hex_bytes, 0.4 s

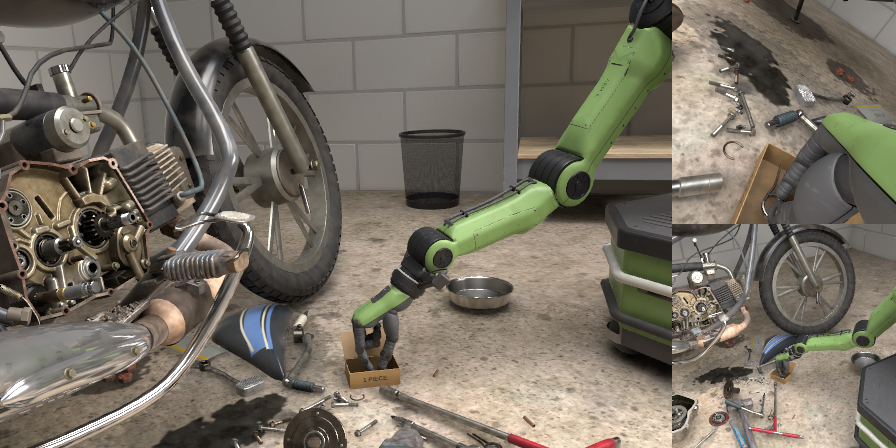R 50 492 1004, 0 100 -10, -100 -1 -6, 0, tips 15 39 124, 15 60 125, 6 44 66, -10 42 59. Camera 519, -1 23 97, 100 4 0

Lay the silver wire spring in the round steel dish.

81080471A800800800FFF8008008008008008008008008008007FA80C
